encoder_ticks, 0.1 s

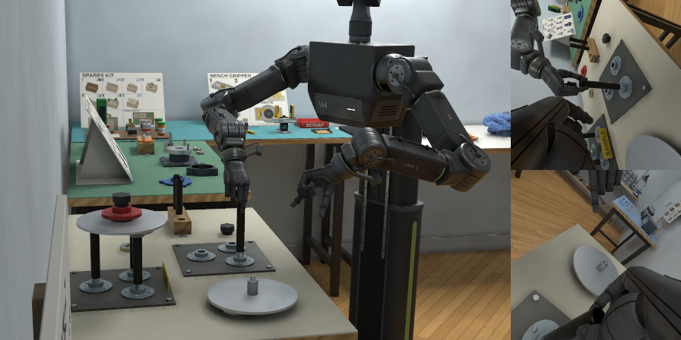R joints 62 21 -81 89 62 -51 3, 507 60 156, 1 0 -100, 43 90 1, 8, tips 15 25 106, 13 54 106, 5 38 58, -8 35 52, -18 34 47. L joints 3 49 0 112 80 -67 -87, 481 285 201, 57 0 -82, 0 100 0, 61, tips 13 11 103, 13 -89 104, 5 -37 63, -8 -34 56, -18 -33 50. Torso joints 829. Base. Camera 1575 1510 649, -59 -78 -21, -80 60 2
2753,2283,1130,3064,2754,1467,2078,8,15,25,106,13,54,106,5,38,58,-8,35,52,-18,34,47,2080,2600,2049,3317,2961,1290,1053,61,13,11,103,13,-89,104,5,-37,63,-8,-34,56,-18,-33,50,829,0,0,2048

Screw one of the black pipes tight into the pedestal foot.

2753,2284,1130,3065,2753,1466,2079,12,17,22,105,13,58,105,5,38,58,-8,35,51,-18,34,47,2080,2600,2049,3317,2961,1290,1054,61,13,10,103,13,-89,104,5,-37,63,-9,-34,56,-18,-32,51,829,0,0,2048
